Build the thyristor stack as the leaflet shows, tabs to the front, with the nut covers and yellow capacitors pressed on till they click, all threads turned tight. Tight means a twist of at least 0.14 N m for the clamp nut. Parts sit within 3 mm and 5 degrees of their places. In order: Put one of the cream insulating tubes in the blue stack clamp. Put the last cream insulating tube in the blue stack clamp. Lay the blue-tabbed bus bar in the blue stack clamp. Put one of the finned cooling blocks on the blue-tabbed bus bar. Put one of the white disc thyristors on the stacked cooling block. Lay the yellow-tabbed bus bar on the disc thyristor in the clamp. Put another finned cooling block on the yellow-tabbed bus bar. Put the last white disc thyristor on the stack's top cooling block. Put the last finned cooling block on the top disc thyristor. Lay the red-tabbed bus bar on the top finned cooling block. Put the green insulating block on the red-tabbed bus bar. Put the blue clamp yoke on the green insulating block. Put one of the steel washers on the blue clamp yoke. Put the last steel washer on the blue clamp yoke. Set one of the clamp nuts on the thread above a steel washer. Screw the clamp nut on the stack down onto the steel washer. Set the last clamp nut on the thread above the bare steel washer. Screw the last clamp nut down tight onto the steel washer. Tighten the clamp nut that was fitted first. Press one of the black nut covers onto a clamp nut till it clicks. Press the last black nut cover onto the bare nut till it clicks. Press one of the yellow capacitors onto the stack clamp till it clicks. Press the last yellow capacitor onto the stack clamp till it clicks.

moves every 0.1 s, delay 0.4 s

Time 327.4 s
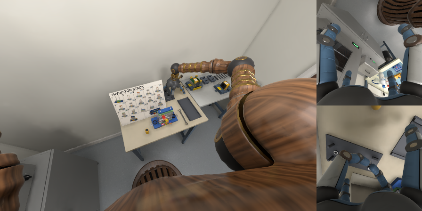C555 R538695427500600500496500400007t500488664i624500673m500515664r378500674e609577361 L370583204500600500593500538196t500610679i610500679m500390679r390500679e382519305 E478555

R516465461
R510466459e523473478
R503468457e515473483
R494470456e511476486
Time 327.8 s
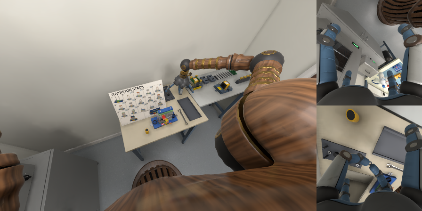C555 R551679416500600501495501400007t500488664i624500673m500515664r378500674e625564350 L370582204500600500593500538196t500610679i610500679m500390679r390500679e382519305 E478555

R484475455e505482492
R474479456e498487500
R466485460e489492510
R460489463499501500500e483497517
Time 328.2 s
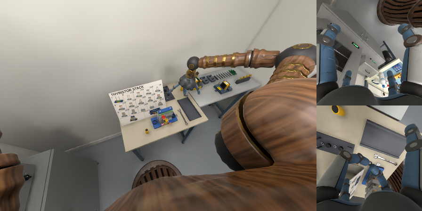C555 R555665398500600501495501400007t500488664i624500673m500515664r378500674e634552341 L370582204500600500593500538196t500610679i610500679m500390679r390500679e382519305 E478555

R456493466e478501523
R454496468e473504527
R454499470e469507529
R454501470e467511529
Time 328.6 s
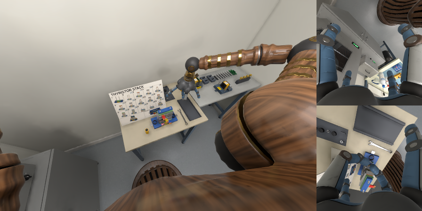C555 R544658381500600501495501400007t500488664i624500673m500515664r378500674e631548343 L370583204500600500593500538196t500610679i610500679m500390679r390500679e382519306 E478555

R454504471t500504497i499500500m500492494r501500500e462513530
R454508472e459517530
R461512476i498500501e460518526
R471516483
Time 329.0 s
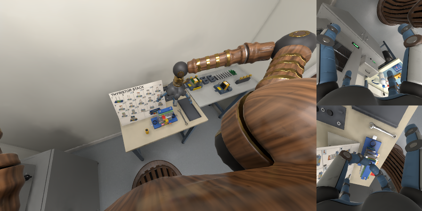C555 R524657367500600501494501400007t500488664i624500673m500515664r378500674e619550354 L370583204500600500593500538196t500610679i610500679m500390679r390500679e382519305 E478555

R483514490
R493507495
hold
hold
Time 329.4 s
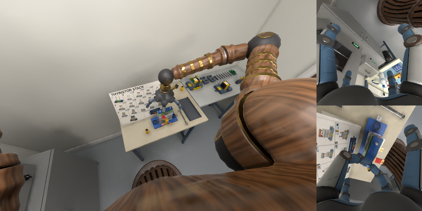C555 R507662357501600500494500400007t500487664i622500674m500515664r379500675e603558365 L370584204500600500593500538196t500610679i610500679m500390679r390500679e382519305 E478555

hold
hold
R500500499
R500501499
